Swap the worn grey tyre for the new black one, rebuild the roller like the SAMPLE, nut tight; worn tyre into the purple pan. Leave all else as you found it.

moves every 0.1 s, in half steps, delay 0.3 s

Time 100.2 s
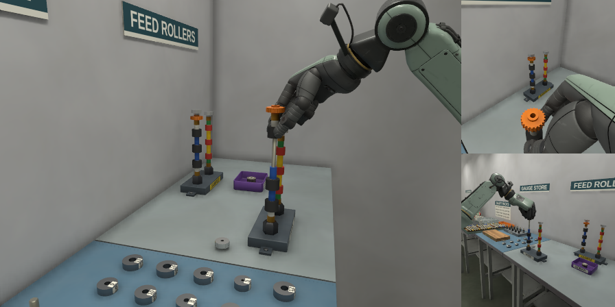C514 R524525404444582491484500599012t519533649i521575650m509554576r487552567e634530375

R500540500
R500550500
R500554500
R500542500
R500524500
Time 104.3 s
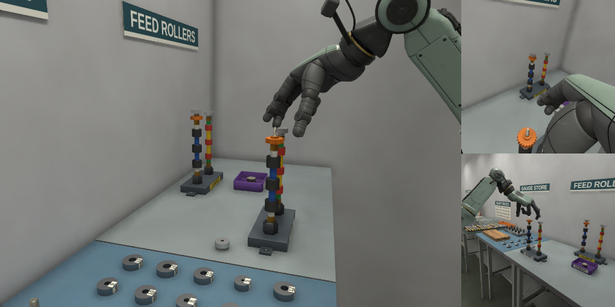C514 R527522403454589492478498598115t519487648i530625649m507620649r487549579e630529375

R462480461502492494500t500508501i500492500m500488500
R445472444505490490500t500510501i500491500m500490500
R432466433505488488500t500510500i500491500m500490500
R428466429505486488500t500510500i500491500m500490500
R430468431505486488500t500510500i500490500m500490500
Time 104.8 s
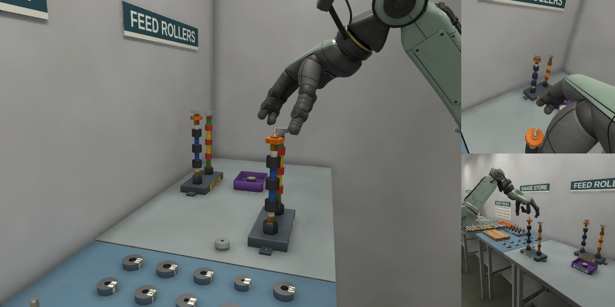C514 R523520399456589492475497597106t520492648i530619650m508614650r487549579e625528374

R436484440505484486500t500510500i500489500m500490500
R441506454505484484500t500511500i500489500m500489500
R455542481505484486500t500511500i500490500m500495500
R471572508505482486500t500510500i500490500m500495500
R486590525505484488500t500508500i500495500m500496500
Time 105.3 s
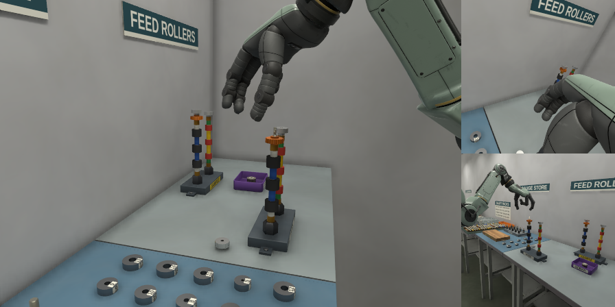C514 R503513379470595492461495592069t520510649i530601650m508596650r487549579e599517366

R496596534505486490500t500503500i500496500m500497500
R502600538505486490500t500499500i500499500
R502600538505488490500t500503500i500497500m500498500r500500499
R500600538505488490500t500501500i501499500m501500500r500500501
R500600538505488490500t500502500i500499500m500499500r500500501
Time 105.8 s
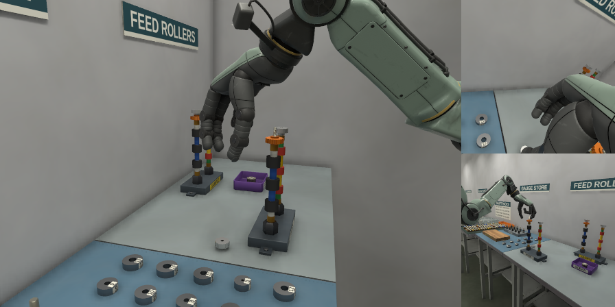C514 R498532381483598494449496586048t520522649i530590650m508589650r487549579e602519369

R500600538505488490500i500501500m500501500
R502598536507488490500
R502584532505488492500
R502566524502492494500
R501538514502496496500
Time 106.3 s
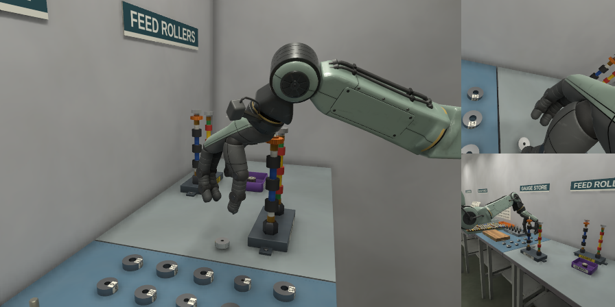C514 R497559391495600497438499579045t520524649i530588650m508588650r487549580e607522373

R502512506
hold
hold
R502518500t500502500i500498500m500498500
R500534500t500505500i500495500m500495500
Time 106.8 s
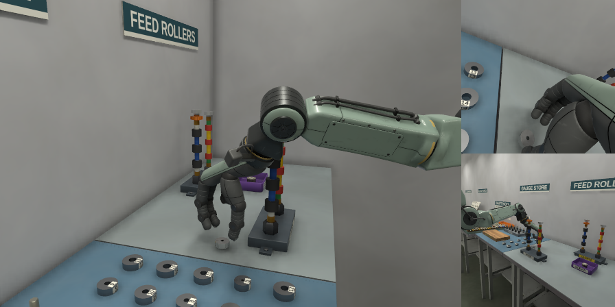C514 R498573397500600500433500574046t520524649i531589650m508589650r487549580e607522375

R500536500i500495500m500495500
R500528500t500505500i500495500m500495500
R502516500t500504500i500495500m500495500
Rt500504500i500495500m500495500
Rt500505500i500495500m500495500
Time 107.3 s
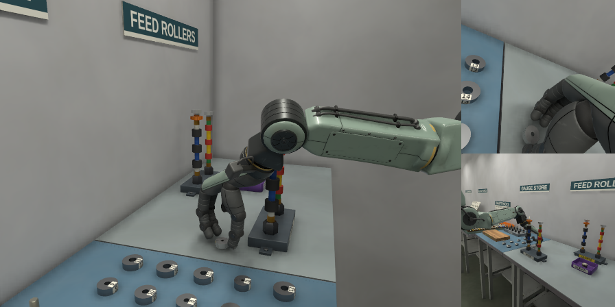C514 R498579397500600500433500574038t520528649i531584650m508584650r487549580e607522375

Rt499505500i500495500m500495500
Rt499506500i500495500m500495500
Rt500507499i500495500m500495500
Rt500509499i500494500m500495500
Rt500505499i500499500m500499500
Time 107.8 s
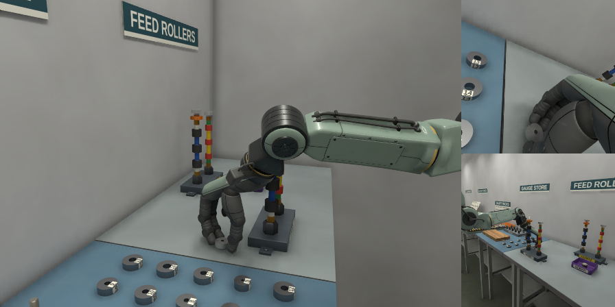C514 R498581396500600500433500574027t520531649i531577650m508577650r487549580e607522375

R500500502t500511497i499497498m500498498r500500498
R500482500t501517495i499495497m500495497r500500496
R500458496500496500500t501519495i499492497m499492496
R503432480500484500500t501517496r500500496
R508416466500472500500t501516496r500500497
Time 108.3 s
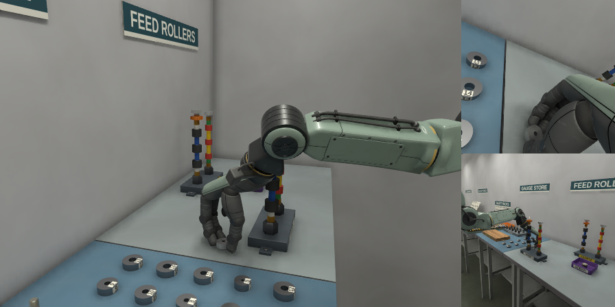C514 R498581396500600500433500574022t520533649i531574650m508574650r487549579e607522375

R511410459500464500500r500500497
R511410455500460500500r500501497
R509410452500460500500
R511408455500460498500r500501497
R515406461498456498500
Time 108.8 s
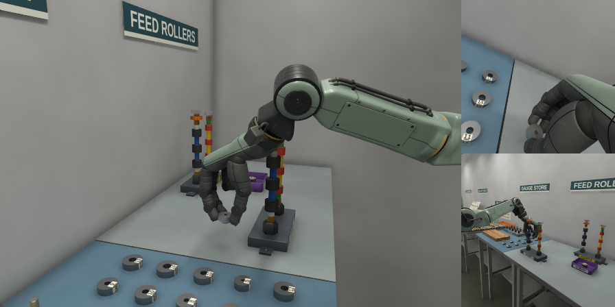C514 R500560389500600500418500557020t520535649i531574650m508573650r487549573e611524374

R520406473498454498500i498491498r500501497
R530412498498452500500
R539420523498450500500
R545432549500452498500
R550446567500456498500
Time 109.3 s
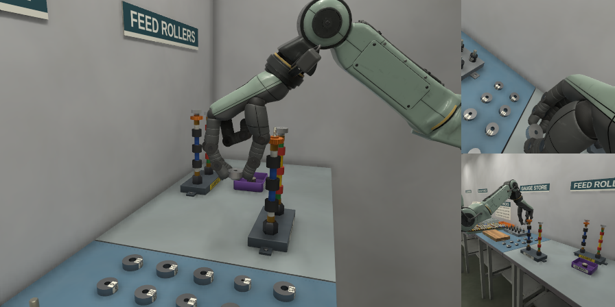C514 R504537379500600501403500524020t520535649i531574650m508573650r487550569e609523375

R551456575498460498500
R549460575498462498500
R540468563498468498500
R529478546500478498500
R515488523500488498500
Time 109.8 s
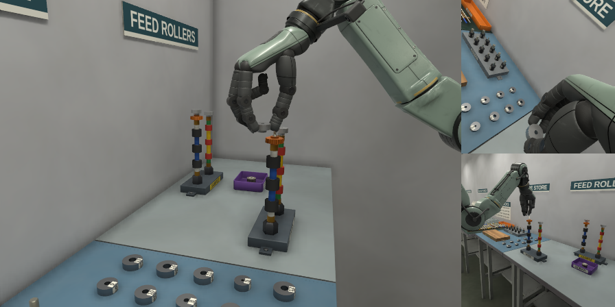C514 R516519393499600501402499481020t520535649i531574650m508573649r487551568e606521386

R504496506
hold
hold
R498512500
R498524500
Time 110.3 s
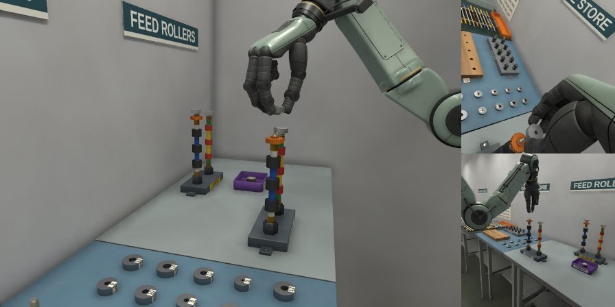C514 R523514403500600500407500464020t520535649i531574650m508573649r487551568e604518394

R500526500
R500522500
R500516500
R500512500
R500512500
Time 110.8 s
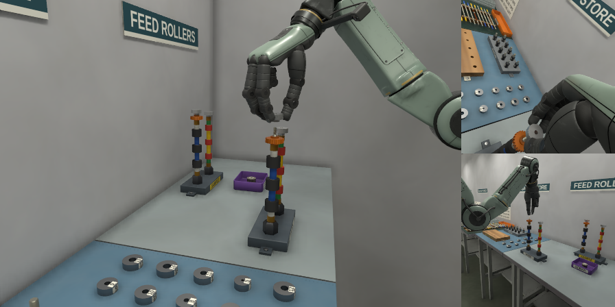C514 R522518403500600500407500464020t520535649i531574650m508573649r487551568e606519393

R500512500
hold
hold
Rt500516496i499490497r500501499
hold
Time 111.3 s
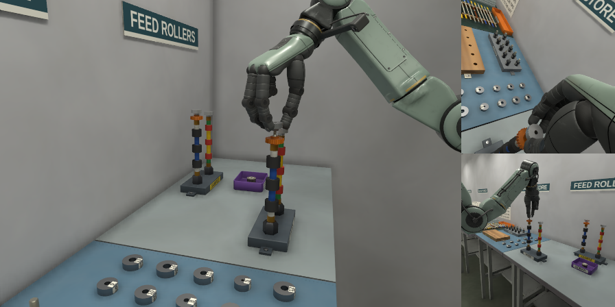C514 R522522403500600500407500464020t520535649i531574650m508573649r487551568e609521392

R500500500
R502506500
R502510500500504500500
R502506500500520500500
R502504500500540500500
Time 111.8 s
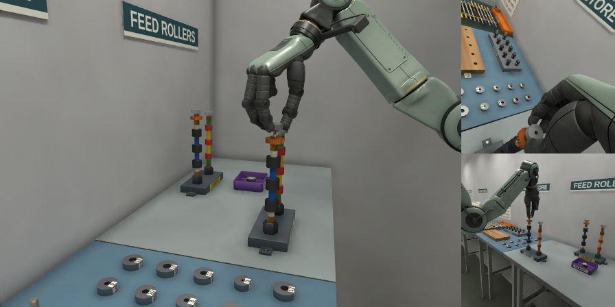C514 R522522403500600500407500464020t519535649i531573650m508573649r487552567e609521392

R502504500500562500500
R502504500500578500500
R502504500502586498500
R502504500502582498500
R502504500502550500500
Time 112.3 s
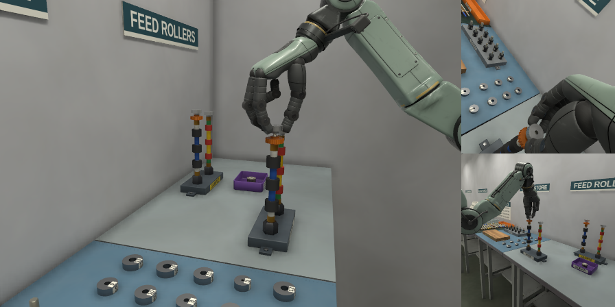C514 R522523403500600500400500492019t518535649i531573650m508574650r487552567e613523388

R502504500500518500500
Rt503516496
hold
R500504498t502512497i498493497m500494498
R494504496t500504499i499498499m500498499
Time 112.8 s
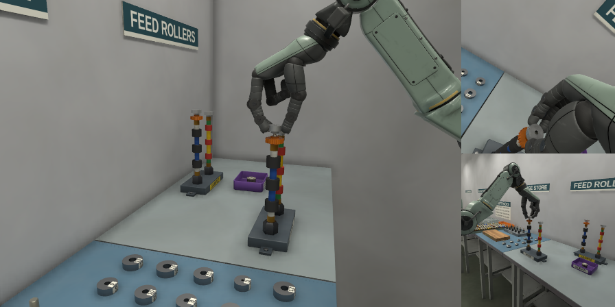C514 R522523403499600500411500545019t518535649i531573650m508574650r487552567e614524381

R486506493500498500500t499500500i500501500m500501500
R476504492500496500500t500501500
R466504494500496500500t501501499m500501500
R462502502500496500500t502503499i500502500m500502500
R461502514500496500500t502505499i500504500m500504500
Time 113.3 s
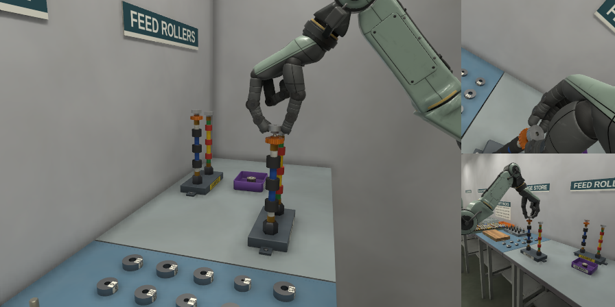C514 R522524403500600500411500545022t517532649i531572650m508574649r487552567e613524381

R468502526500496502500t500506498i500509500m500507500r500498504
R480500535500494502500t497507498r500497507
R500500538502494502500t493507498r500497508
R516500535502494502500t489505498r500499507
R530500526500494500500t487499500r500500505
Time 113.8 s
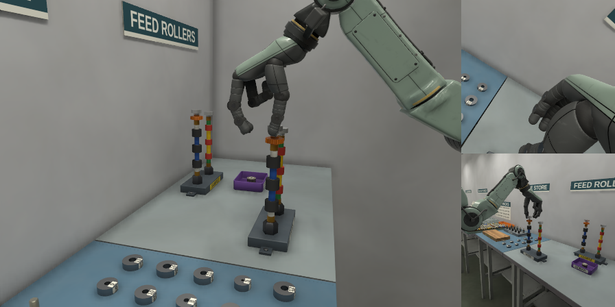C514 R513524403500600500409500541035t525525650i531578650m508579649r487551568e607521382

R538502508500494500500t489492501m501501500r500500503
R535504490500494500500t493489502r500500502
R526504476500494500500t498489502
R512500469500494500500t501492502
R500500468500494498500t504495501
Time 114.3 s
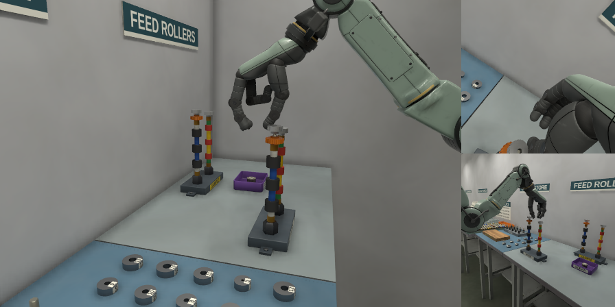C514 R516524410500600500407500537026t516538646i531583650m508582649r487548579e609522385

R486500473500494500500t506498501
R475500480500494500500t506501500
R471500490500496500500t506505500
R468500502500496500500t505509500
R469500516500496500500t503512499
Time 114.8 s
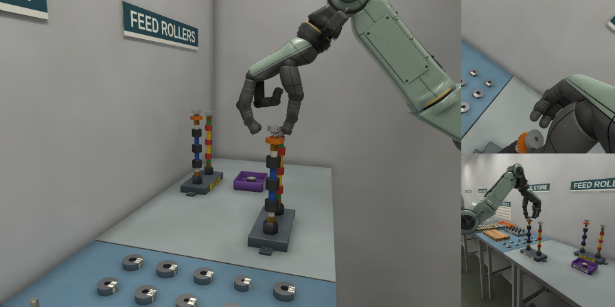C514 R519524403500600500405500532042t514522649i531583650m509583649r487548580e612524383

R476500531500496502500t499513499
R494500538500494502500t495512498
R512500537500494500500t492508499
R528500528500494500500t490501499
R535502512500494500500t491494501
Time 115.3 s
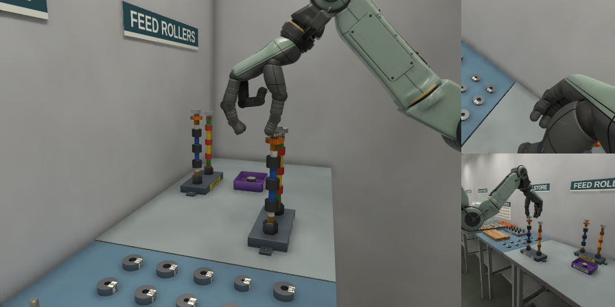C514 R512524403500600500404500528037t527527649i531583650m509583649r487548580e607521384

R536504496500494500500t494489502
R531504482500494500500t498486503
R520502473t502486502
R506502466500496498500t505489502
R490502467500494498500t508494501
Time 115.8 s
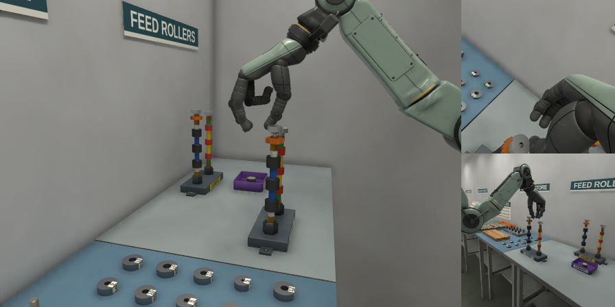C514 R518524408500600500402499522027t513537647i531583650m509583649r487548580e612523386

R480500475500494500500t508499501
R471500488500496500500t506503500
R468502500500496500500t504507500
R471500512500494502500t501509499
R476500525500494502500t498511499
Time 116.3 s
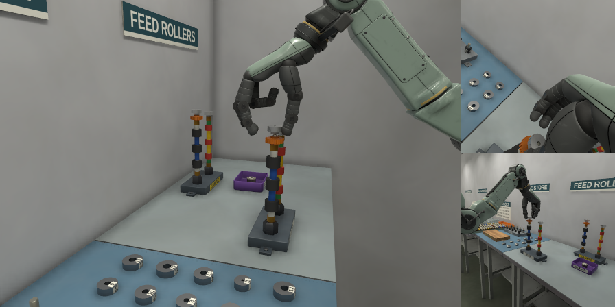C514 R517524400500600500401500517044t520520650i531583650m509583649r487548580e610523384

R490500535500496500500t494511498
R505500540500496500500t491509498
R524500534500494500500t488503499
R537502522500494500500t488496500
R538504502500494500500t491490502
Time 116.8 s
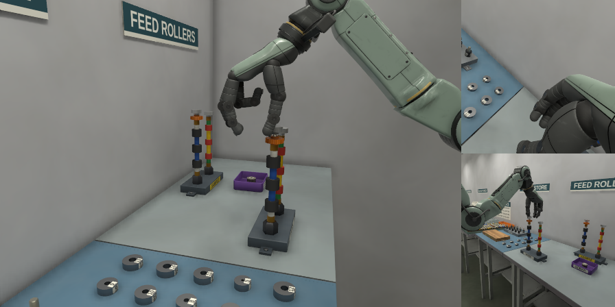C514 R511524403500600500401500513034t530530649i531583650m509583649r487548580e607521386

R533502484500494500500t496487503
R522502471500494500500t500488502
R510502467500494500500t504492502
R496502470498494498500t507496501
R484502473498496498500t509500501
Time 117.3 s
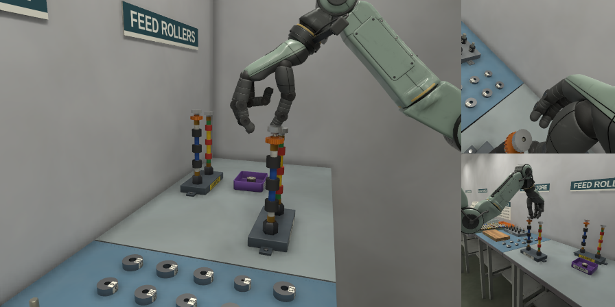C514 R519524406499600500400499508033t511531648i531583650m509583649r487548580e612523387

R473502480500496500500t508504500
R468500492500494500500t507508500
R467500508500494500500t503511499
R471500522500496502500t500513499
R486500533500496502500t495512498
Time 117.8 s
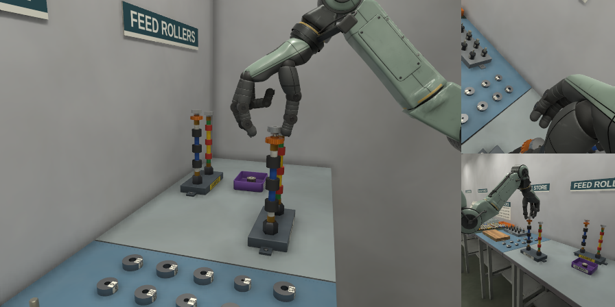C514 R517525399500600500400500503046t519518650i531583650m509583649r487548580e610522385

R503500540500494502500t491509498
R520502533500494500500t489502499
R533504524500494500500t490495501
R538504506500494500500t493490502
R537504490500494500500t497487503
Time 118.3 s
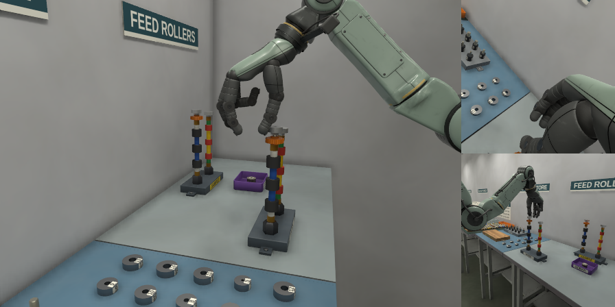C514 R511524404500600500400500498026t526538647i531583650m509583649r487548580e606520388

R528502476t501487502
R516502467500496498500t504489502
R500502466500494498500t507494501
R486502469500494500500t508499501
R475500478500496500500t506503500
